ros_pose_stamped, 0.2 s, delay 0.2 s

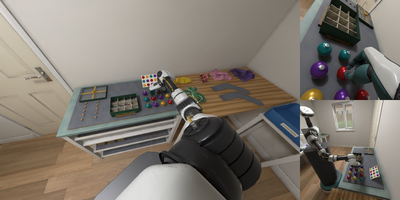R 485 -490 71, 0 0 -100, 77 64 0, 0, tips 15 36 125, 16 58 126, 6 44 72, -10 41 64, -21 39 58. Base. Head -42 49. Camera 49 -58 717, 49 -44 -75, -67 -74 0
pose: {position: {x: 0.4853, y: -0.4896, z: 0.0711}, orientation: {x: -0.423, y: -0.906, z: -0.002, w: 0.001}}
gripper: {position: 0.0000}
thumb: {thumb_x: 0.0151, thumb_y: 0.0364, thumb_z: 0.1246}
index: {index_x: 0.0160, index_y: 0.0580, index_z: 0.1258}
middle: {middle_x: 0.0061, middle_y: 0.0440, middle_z: 0.0724}
ring: {ring_x: -0.0096, ring_y: 0.0405, ring_z: 0.0641}
little: {little_x: -0.0215, little_y: 0.0390, little_z: 0.0582}
base: {forward: 0.0000, left: 0.0000, turn_left: 0.000}
head: {pan: -0.732, tilt: 0.851}

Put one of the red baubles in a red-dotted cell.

pose: {position: {x: 0.4860, y: -0.4902, z: 0.0818}, orientation: {x: -0.423, y: -0.906, z: -0.001, w: 0.002}}
thumb: {thumb_x: 0.0163, thumb_y: 0.0484, thumb_z: 0.1204}
index: {index_x: 0.0181, index_y: 0.0452, index_z: 0.1213}
middle: {middle_x: 0.0061, middle_y: 0.0441, middle_z: 0.0679}
ring: {ring_x: -0.0096, ring_y: 0.0405, ring_z: 0.0595}
little: {little_x: -0.0205, little_y: 0.0400, little_z: 0.0552}
base: {forward: 0.0001, left: 0.0000, turn_left: 0.000}
